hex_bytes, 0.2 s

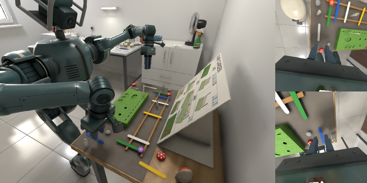R -144 384 315, -23 97 12, -47 0 -88, 23. L 65 301 757, -1 96 -27, -54 -24 -81, 24. Base. Camera 432, 0 54 84, 100 0 0

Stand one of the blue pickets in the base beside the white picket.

81480484B800800800CA6800800800800800800C7F800800800
